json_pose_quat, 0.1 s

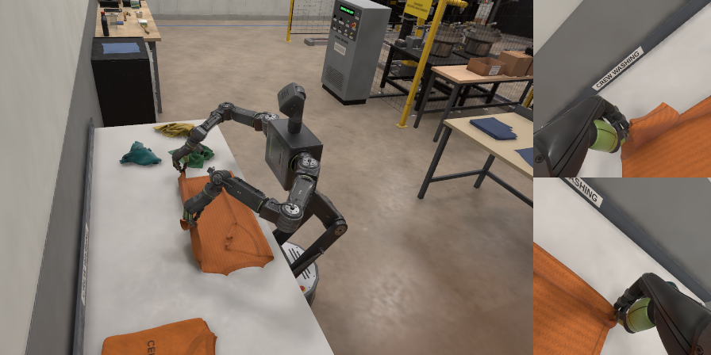R 515 -262 904, 0 0 -100, 100 -2 0, 0, tips 15 35 124, 21 50 125, 4 48 126, -12 47 122, -28 49 109. L 541 236 1000, 1 0 -100, -100 1 -1, 0, tips 16 -43 122, 21 -57 125, 4 -56 124, -13 -53 122, -27 -55 109. Base. Camera 725 1331 2001, -33 -75 -58, -93 35 8
{"right": {"position": [0.515, -0.262, 0.904], "rotation": [0.001, 0.714, 0.700, 0.002], "gripper": 0.000, "thumb": [0.015, 0.035, 0.124], "index": [0.021, 0.050, 0.125], "middle": [0.004, 0.048, 0.126], "ring": [-0.012, 0.047, 0.122], "little": [-0.028, 0.049, 0.109]}, "left": {"position": [0.541, 0.236, 1.000], "rotation": [0.001, -0.702, 0.712, -0.003], "gripper": 0.000, "thumb": [0.016, -0.043, 0.122], "index": [0.021, -0.057, 0.125], "middle": [0.004, -0.056, 0.124], "ring": [-0.013, -0.053, 0.122], "little": [-0.027, -0.055, 0.109]}, "base": [0.000, 0.000, 0.000]}

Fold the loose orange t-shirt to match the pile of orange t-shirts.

{"right": {"position": [0.503, -0.261, 0.905], "rotation": [-0.001, 0.713, 0.701, 0.001], "thumb": [0.017, 0.049, 0.119], "index": [0.020, 0.041, 0.122], "middle": [0.005, 0.043, 0.123], "ring": [-0.012, 0.046, 0.122]}, "left": {"position": [0.512, 0.237, 1.003], "rotation": [-0.002, -0.701, 0.713, -0.001], "thumb": [0.017, -0.049, 0.120], "index": [0.021, -0.051, 0.122], "middle": [0.004, -0.055, 0.123], "little": [-0.028, -0.055, 0.109]}}
